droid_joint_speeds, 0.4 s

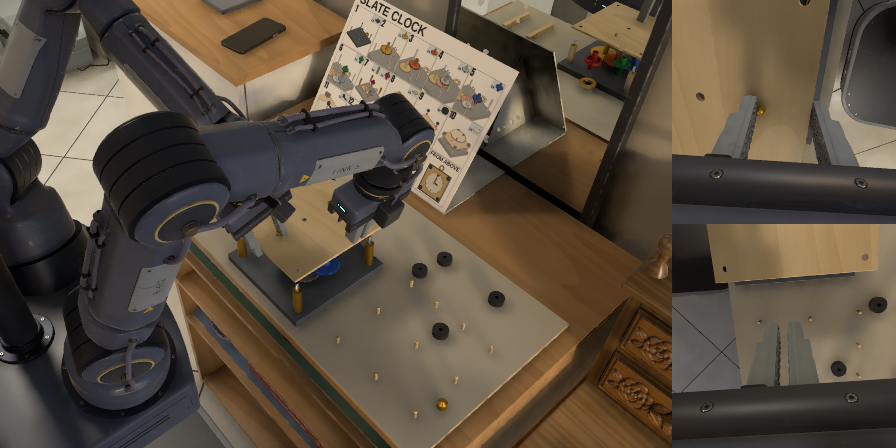R joints 17 10 11 98 -7 72 -94, 411 -266 223, -1 26 -97, 100 2 0, 6. L joints -41 44 20 100 -44 57 -4, 349 -123 133, 23 0 -97, -97 0 -23, 43. Torso joints 480. Base. Camera -46 -748 914, 46 53 -71, 76 -65 1

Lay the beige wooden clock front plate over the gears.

[0.00, 0.00, 0.00, 0.00, 0.00, 0.00, 0.00, 0.93, 0.01, 0.02, -0.02, 0.05, -0.04, -0.07, 0.01, 0.70, 0.000, 0.000, 0.000, 0.000]
